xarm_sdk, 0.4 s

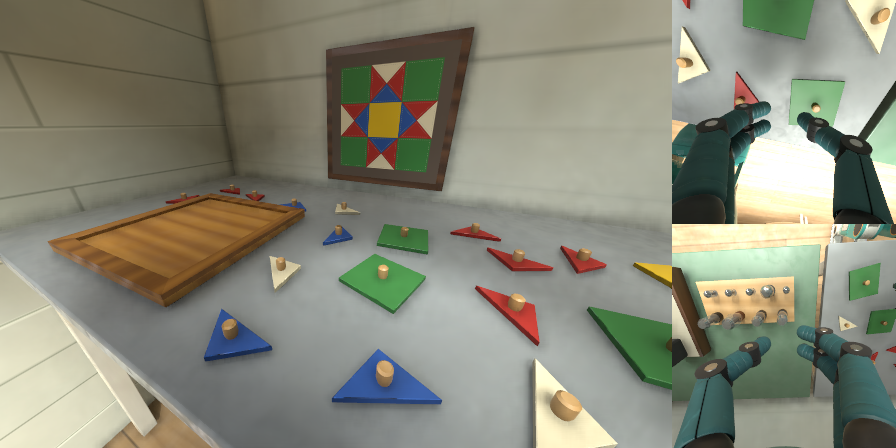R 374 -541 296, -1 0 -100, 0 100 0, 28, tips 0 -23 145, 12 22 147, -12 22 147. L 329 -228 95, 0 1 -100, 19 -98 -1, 29, tips 0 24 146, 12 -22 147, -12 -22 147. Base. Camera 184 41 209, 82 40 -41, 44 -90 0
right.set_servo_cartesian([374.5, -541.1, 296.3, -179.8, -0.8, 179.9])
right.set_gripper_position(191)
right.move_thumb(0.0, -23.3, 145.1)
right.move_index(11.5, 22.1, 146.5)
right.move_middle(-11.5, 22.1, 146.5)
left.set_servo_cartesian([329.3, -227.9, 95.1, -179.4, 0.1, 11.0])
left.set_gripper_position(195)
left.move_thumb(0.0, 23.5, 145.6)
left.move_index(11.5, -22.4, 146.6)
left.move_middle(-11.5, -22.4, 146.6)
base.move(0.0, 0.0, 0.0)

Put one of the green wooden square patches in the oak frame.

right.set_servo_cartesian([374.6, -540.7, 296.4, -179.8, -0.8, 179.9])
right.set_gripper_position(193)
right.move_thumb(0.0, -23.8, 145.1)
right.move_index(11.5, 22.5, 146.6)
right.move_middle(-11.5, 22.5, 146.6)
left.set_servo_cartesian([321.8, -288.5, 62.3, -180.0, -0.1, 12.2])
left.move_thumb(0.0, 22.9, 144.9)
left.move_index(11.5, -22.8, 146.7)
left.move_middle(-11.5, -22.8, 146.7)
base.move(-0.1, 0.2, 0.0)
